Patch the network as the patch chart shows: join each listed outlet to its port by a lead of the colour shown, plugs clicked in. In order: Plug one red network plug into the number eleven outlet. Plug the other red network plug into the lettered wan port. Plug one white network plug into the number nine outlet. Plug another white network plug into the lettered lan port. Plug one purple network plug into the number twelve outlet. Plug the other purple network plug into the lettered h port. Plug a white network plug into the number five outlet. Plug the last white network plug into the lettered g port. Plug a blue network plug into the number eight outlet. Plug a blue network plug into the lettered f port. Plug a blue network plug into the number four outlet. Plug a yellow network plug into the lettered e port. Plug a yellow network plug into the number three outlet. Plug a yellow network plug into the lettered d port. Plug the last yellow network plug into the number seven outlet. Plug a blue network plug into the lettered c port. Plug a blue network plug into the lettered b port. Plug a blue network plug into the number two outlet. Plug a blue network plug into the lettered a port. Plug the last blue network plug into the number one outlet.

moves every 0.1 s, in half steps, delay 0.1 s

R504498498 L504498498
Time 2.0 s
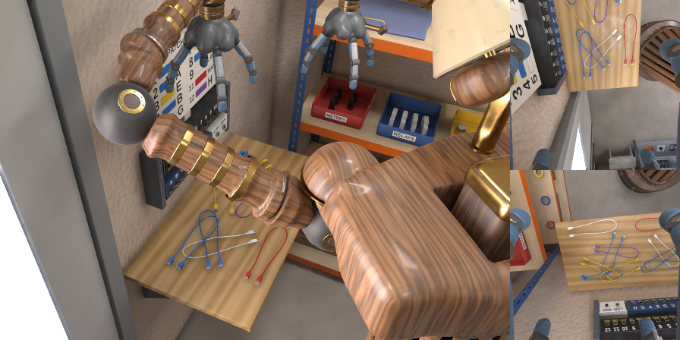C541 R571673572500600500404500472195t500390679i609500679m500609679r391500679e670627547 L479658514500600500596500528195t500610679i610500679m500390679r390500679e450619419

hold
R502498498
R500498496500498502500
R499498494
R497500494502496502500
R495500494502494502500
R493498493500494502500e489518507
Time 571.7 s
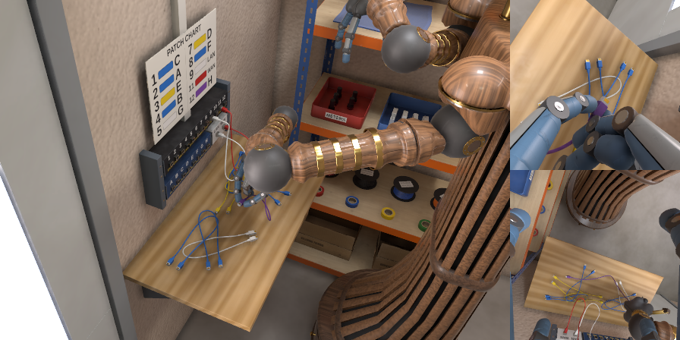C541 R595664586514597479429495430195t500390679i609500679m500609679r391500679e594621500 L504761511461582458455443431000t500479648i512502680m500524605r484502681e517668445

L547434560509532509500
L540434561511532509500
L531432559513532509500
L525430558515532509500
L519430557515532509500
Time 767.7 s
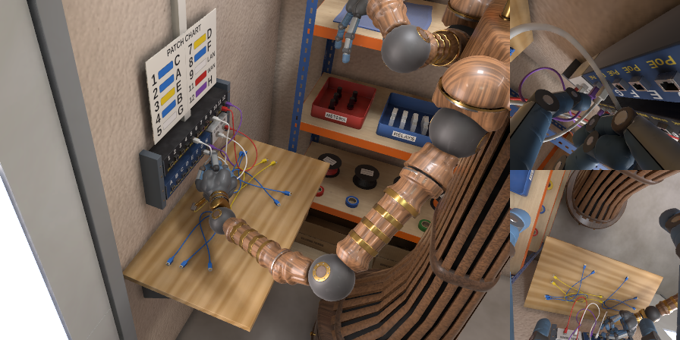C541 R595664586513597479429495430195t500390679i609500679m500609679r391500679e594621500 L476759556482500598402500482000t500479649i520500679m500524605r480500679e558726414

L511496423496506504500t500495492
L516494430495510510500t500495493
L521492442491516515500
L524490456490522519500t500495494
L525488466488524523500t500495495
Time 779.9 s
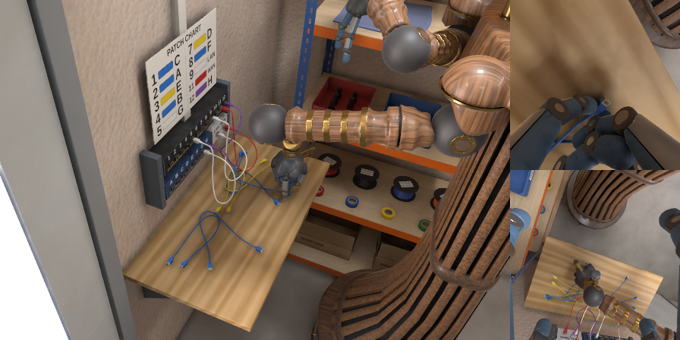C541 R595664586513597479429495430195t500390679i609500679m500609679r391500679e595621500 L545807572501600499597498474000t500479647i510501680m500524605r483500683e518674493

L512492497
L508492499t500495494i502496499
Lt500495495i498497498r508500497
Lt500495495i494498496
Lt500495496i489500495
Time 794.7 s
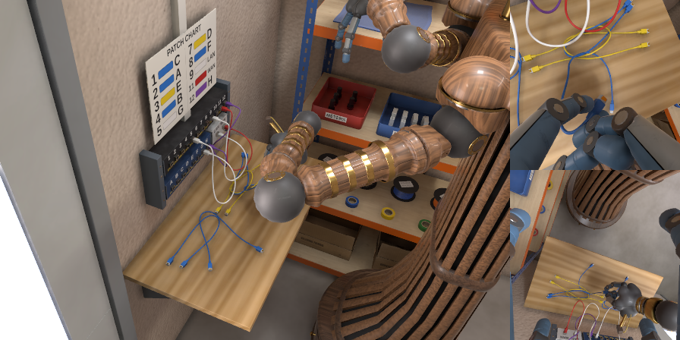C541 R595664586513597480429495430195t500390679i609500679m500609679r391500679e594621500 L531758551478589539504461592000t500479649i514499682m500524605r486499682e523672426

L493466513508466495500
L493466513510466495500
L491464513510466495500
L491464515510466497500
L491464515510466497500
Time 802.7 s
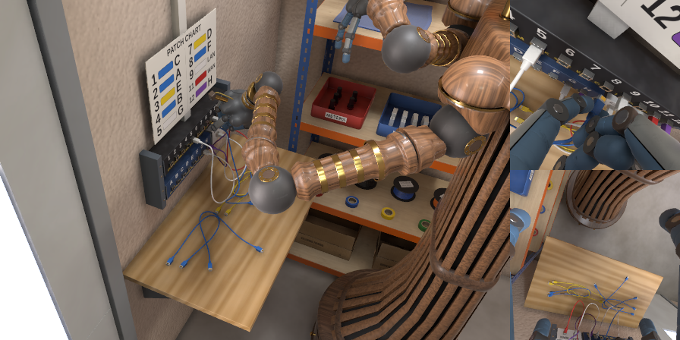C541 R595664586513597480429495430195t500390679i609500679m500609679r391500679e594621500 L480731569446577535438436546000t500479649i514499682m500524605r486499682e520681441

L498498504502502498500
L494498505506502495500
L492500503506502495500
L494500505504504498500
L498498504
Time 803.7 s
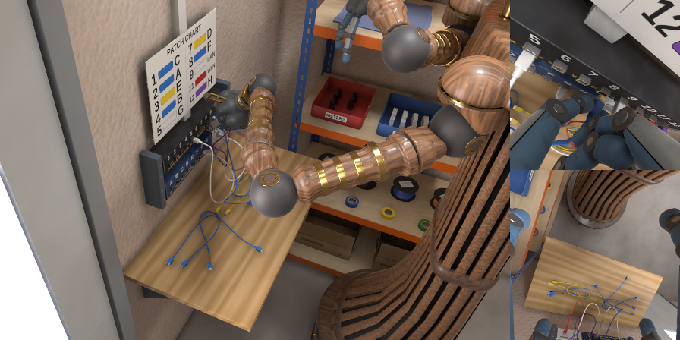C541 R595664586513597479429495430195t500390679i609500679m500609679r391500679e594621500 L478731570450577539437437545000t500479649i514499682m500524605r486499682e521682439

L498496504493496493500
L498494504491498491500
L500496504
hold
L502496502
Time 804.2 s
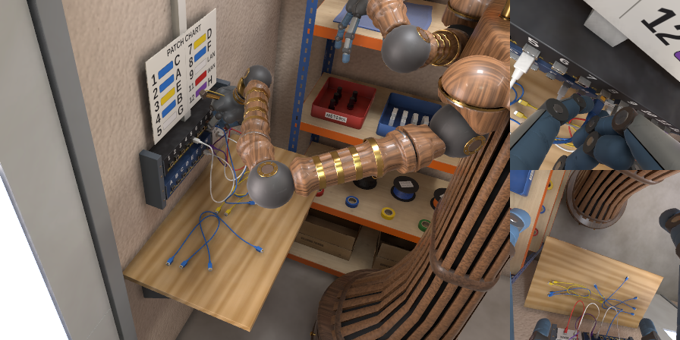C541 R594664586513597480429495430195t500390679i609500679m500609679r391500679e594621500 L477731570454582534432443546000t500479649i514498682m500524605r486498682e519679443

hold
L502496502502500502500
L502496500502500504500
L502498498503500506500
L504500498505500506500
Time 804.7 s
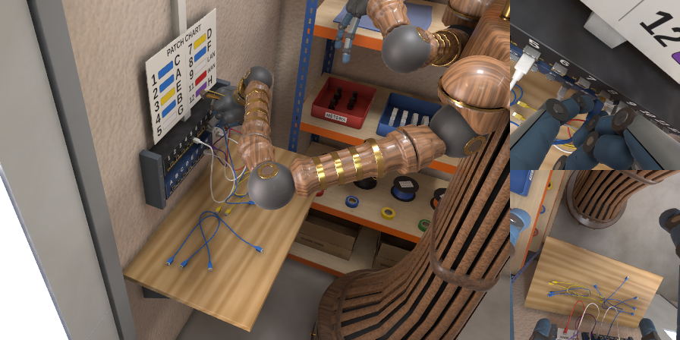C541 R595664586513597479429495430195t500390679i609500679m500609679r391500679e594621500 L477730570452581535433441546000t500479648i514498682m500524605r486498682e519679442

L504502498505498506500
L504502498505496508500
L504502500505494508500
L502502502505494506500
L502500504503492506500
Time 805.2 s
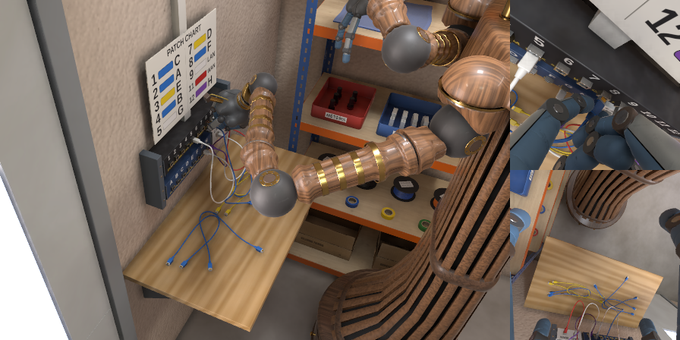C541 R595664586513597480429495430195t500390679i609500679m500609679r391500679e594621500 L477731570447576537435435541000t500479649i514499682m500524605r486498682e521683440

L503500506503492506500
L501500508500492504500
L499498508500494500500
L499498508500496500500
L499500506
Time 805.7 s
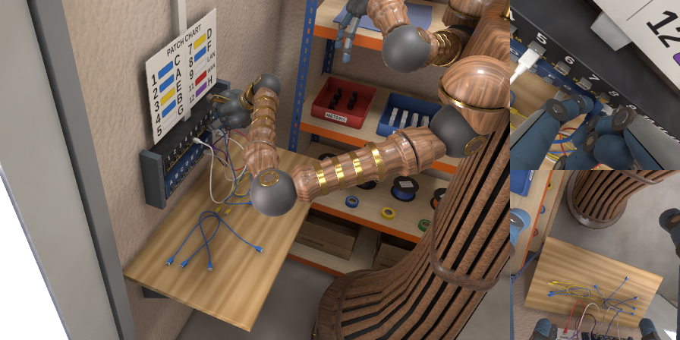C541 R595664586513597480429495430195t500390679i609500679m500609679r391500679e594621500 L477731570443574535435433536000t500479648i514497682m500524605r487496682e521685443

hold
hold
L497498506
L495498507
L493498507
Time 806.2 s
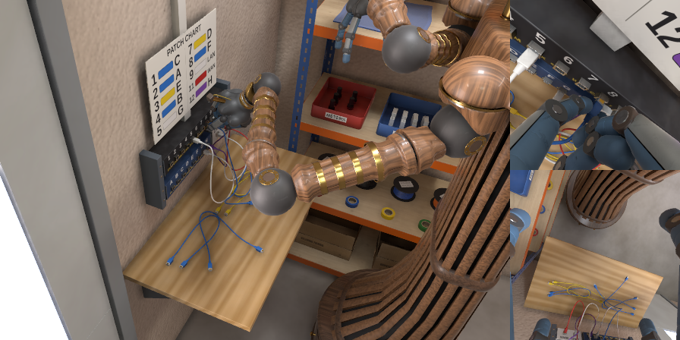C541 R595664586513597480429495430195t500390679i609500679m500609679r391500679e594621500 L476731571442574534435433535000t500479649i514496682m500524605r487495682e521685443

L493498507
L491498509
L489500509
L493500507
L498502504t500495492
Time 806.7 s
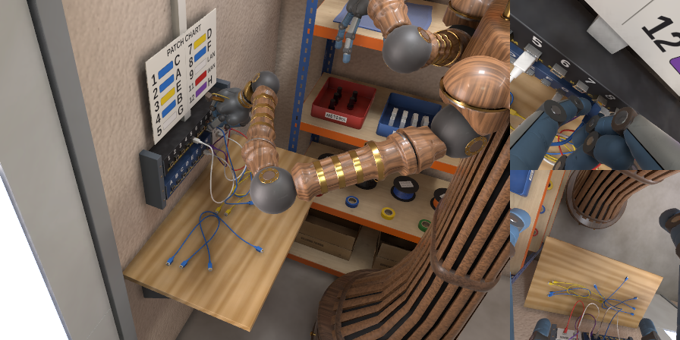C541 R595664586513597480429495430195t500390679i609500679m500609679r391500679e594621500 L475731571443575534434433535000t500479648i515494682m500524605r487492681e520685444

L500502502
L502502502t500495493
Lt500495495
L500500504i485502492
Lt500495496r514503493
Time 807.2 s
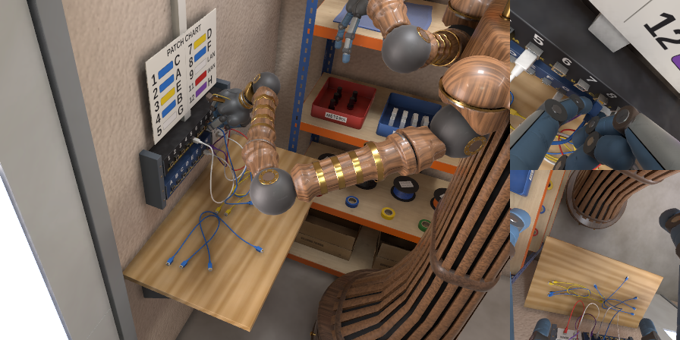C541 R595664586513597480429495430195t500390679i609500679m500609679r391500679e594621500 L476731571442574534435433535000t500479648i515496682m500524604r487495682e520685444

L500500504
hold
L500500502502498500500
L500500502506498497500
L500498500510500497500
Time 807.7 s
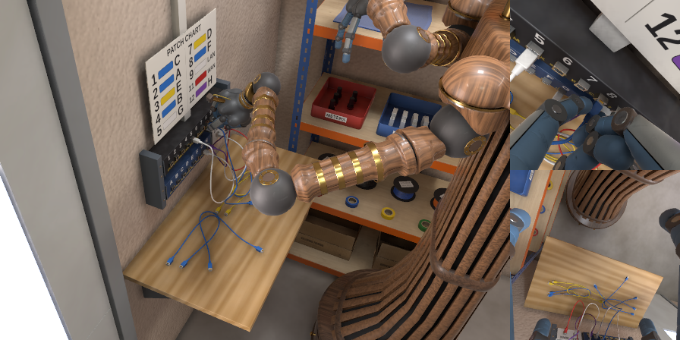C541 R595664586513597480429495430195t500390679i609500679m500609679r391500679e594621500 L476731571442574534434433534000t500479649i515496682m500524605r487495682e521685444

L500498500512502495500
L502498500514500495500e510514477
L502498500514500495500
L502498500510500497500
L502496502506500497500
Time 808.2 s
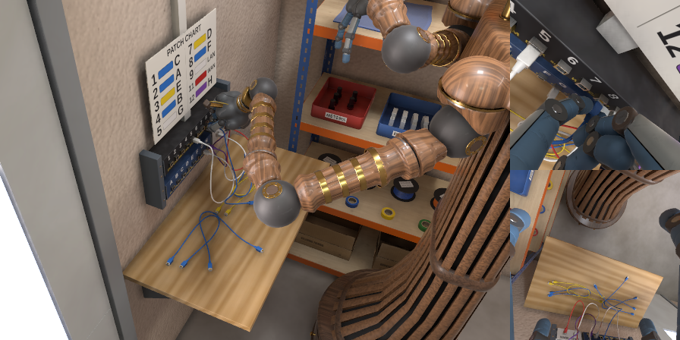C541 R594664586513597479429495430195t500390679i609500679m500609679r391500679e594621500 L476731571446573543431433527000t500479650i514497682m500524605r486495682e523689438

L502496502504502500500
hold
hold
hold
Lt500495492i508506501r492510501
Li508509501r492513501
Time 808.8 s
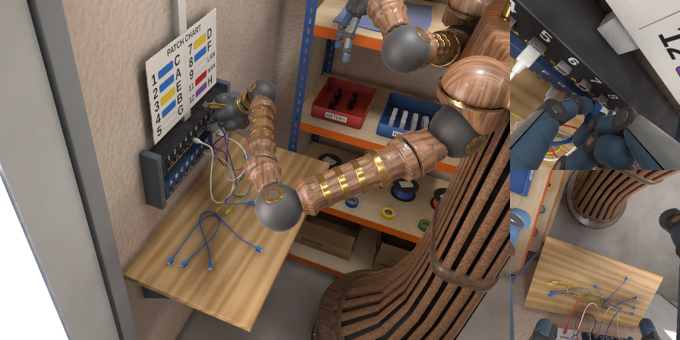C541 R595664586513597479429495430195t500390679i609500679m500609679r391500679e594621500 L476731570447572545431433526000t500479650i514497682m500524605r486495682e524691436

Lt500495494i508511501r492513501
Li508503500r492504500
L504500502t500495494i506496500r497496499
Lt500495492i508491500r502493498
Li502492499r506494497
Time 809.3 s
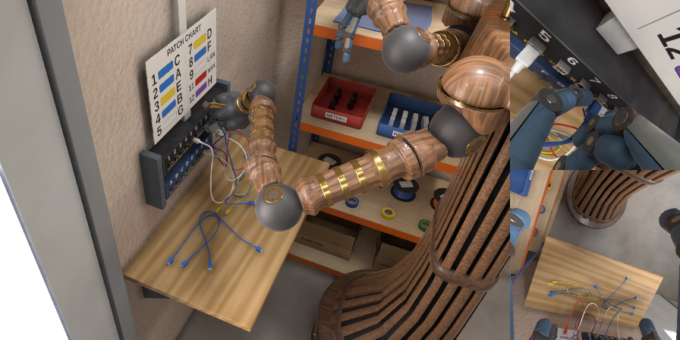C541 R595664586513597479429495430195t500390679i609500679m500609679r391500679e594621500 L476731571447572545431433526000t500479649i523504682m500524605r477506682e524691436

Lt500495492i496498497r509493495
Li493502498
Li494503498r502499498
Lt500495494r499502501
Lt500495495r497503502
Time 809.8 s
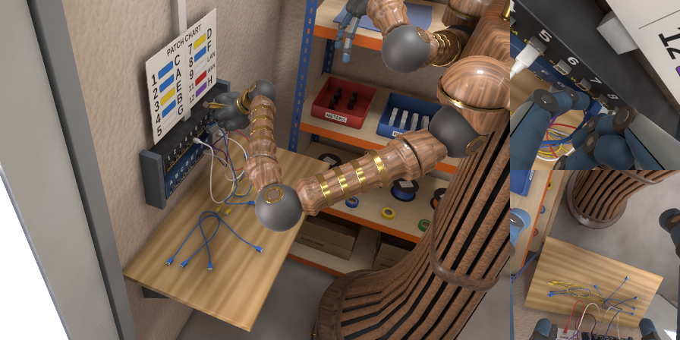C541 R595664586513597480429495430195t500390679i609500679m500609679r391500679e594621500 L476731571447572545431433526000t500479646i521499679m500524604r485498677e524691437

hold
L504496502500498498500t500495495
L506496501500498496500t500495496
L508498501499496494500t500495495
L510498499501494490500t500495492r500499500
L510500497501492486500t500495492
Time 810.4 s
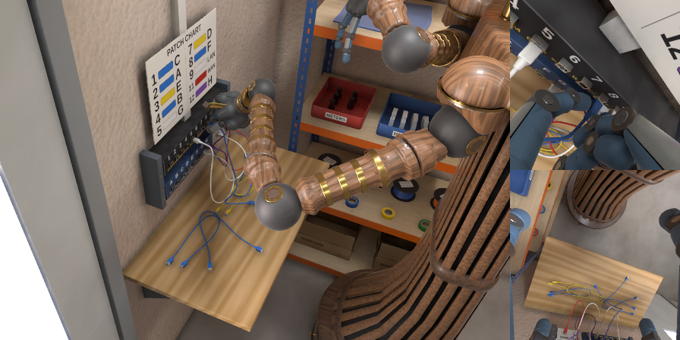C541 R595664586513597480429495430195t500390679i609500679m500609679r391500679e594621500 L477731570448573544428435524000t500479649i520500679m500524605r483501679e524690437

L508502497499492484500t500495492
L506502499499494486500t500495493
L504500500499494490500
Lt500495494
Lt500495495
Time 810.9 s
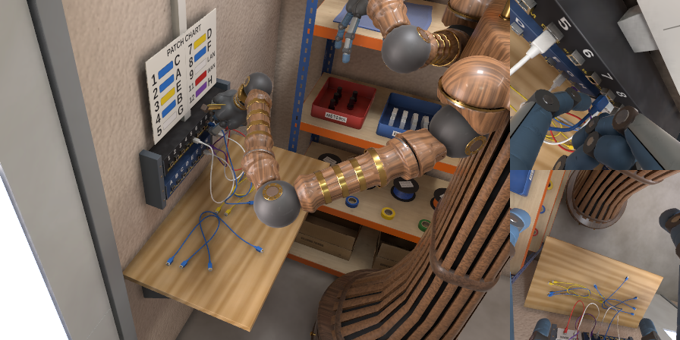C541 R595664586513597480429495430195t500390679i609500679m500609679r391500679e594621500 L478732570455580540419444519000t500479646i520500679m500524604r483500679e523690439

Lt500495495
Lt500495496
Lt500495495i492500500r509500498
Lt500495492i492500499
Lt500495492i492500499r510500497
Lt500495492i490500497r511500496
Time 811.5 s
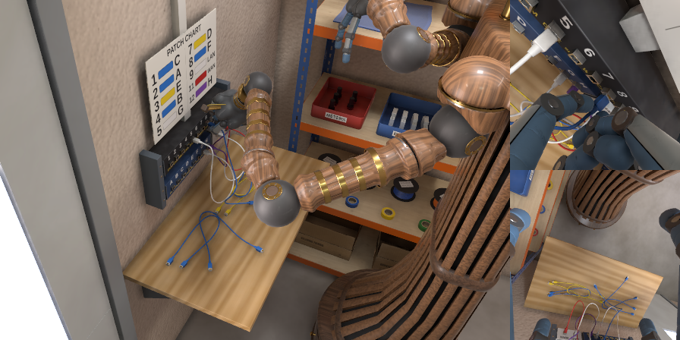C541 R595664586513597480429495430195t500390679i609500679m500609679r391500679e594621500 L478732570455580540419445519000t500479647i515500679m500524605r488500679e523690439

Li490500497r512501494
Li489500496r514502493
Lt500495494i489500495r516504490
Lt500495495r516505490
Lr516506490
